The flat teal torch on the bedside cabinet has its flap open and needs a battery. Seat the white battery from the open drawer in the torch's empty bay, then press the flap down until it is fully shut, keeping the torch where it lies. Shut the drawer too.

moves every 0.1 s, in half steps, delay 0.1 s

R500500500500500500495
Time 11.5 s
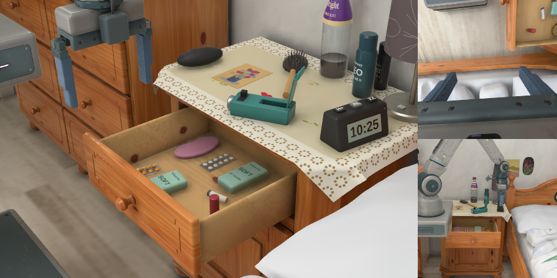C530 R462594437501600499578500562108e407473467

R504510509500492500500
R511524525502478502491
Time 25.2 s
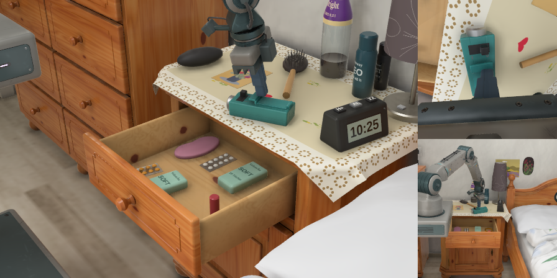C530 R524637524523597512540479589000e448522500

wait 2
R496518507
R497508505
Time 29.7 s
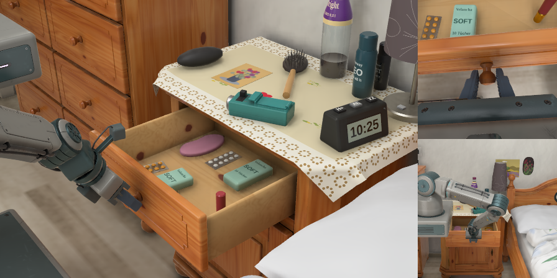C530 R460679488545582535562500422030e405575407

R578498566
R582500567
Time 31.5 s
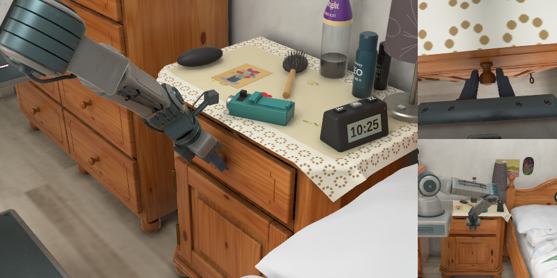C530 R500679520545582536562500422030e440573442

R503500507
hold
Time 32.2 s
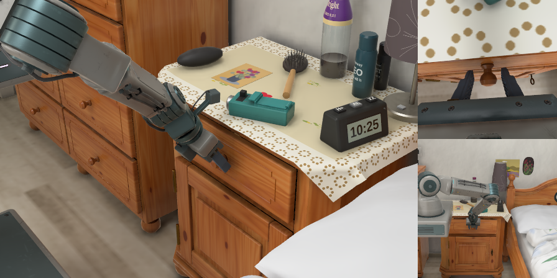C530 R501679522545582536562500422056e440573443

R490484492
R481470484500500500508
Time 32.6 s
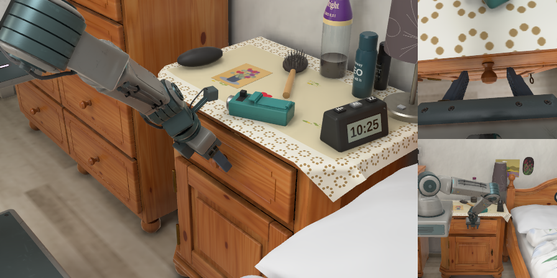C530 R498675520545582536562500422067e438570438

R443454453
R440462454500500500504
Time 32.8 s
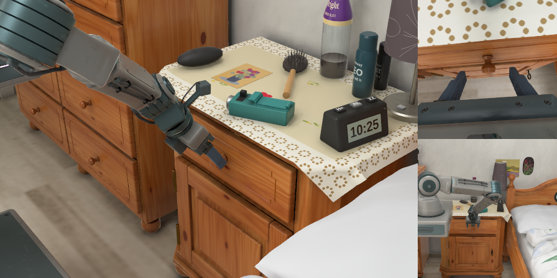C530 R493670515545582535562500422076e434566431

R451472463
R467482474
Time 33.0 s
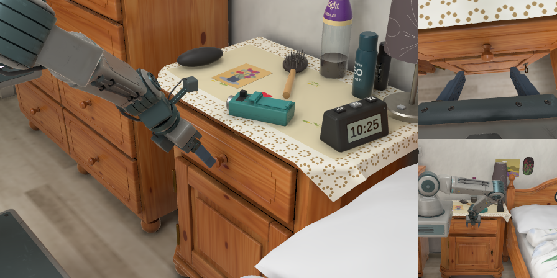C530 R486666510545582535562500421080e430564425

R483492486
hold
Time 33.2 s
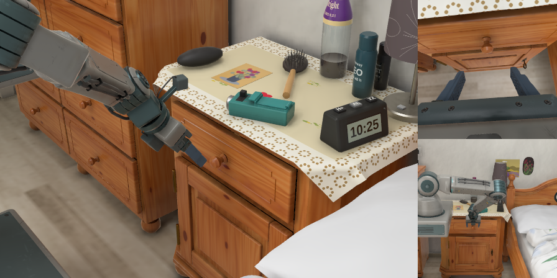C530 R484665508545582535562500421080e428563423

hold
hold
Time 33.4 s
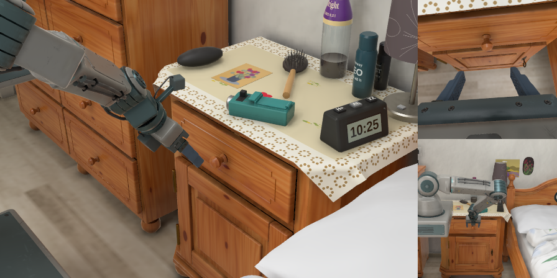C530 R484665508545582535562500422080e428563423

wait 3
R500498500
hold
hold
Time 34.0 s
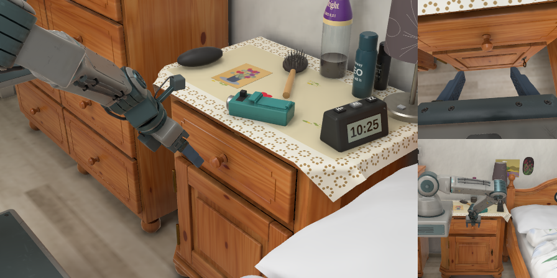C530 R484665508545582535562500422080e429563423

hold
hold
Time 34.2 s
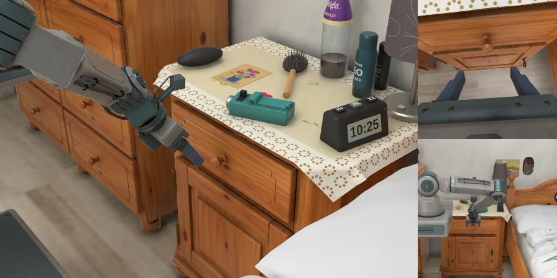C530 R484665508545582535562500422080e429563423

hold
hold
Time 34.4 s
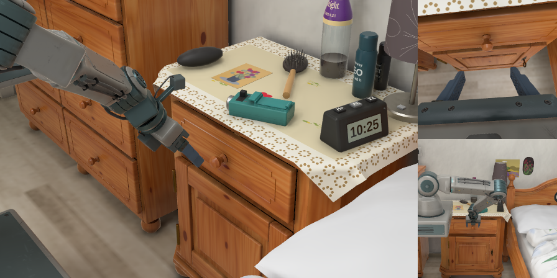C530 R484665508545582535562500422080e429563423

hold
hold
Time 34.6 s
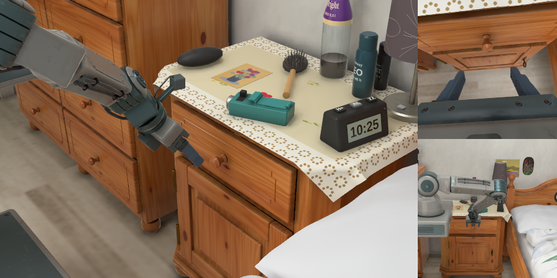C530 R484665508545582535562500422080e429563423

hold
R500500500
done
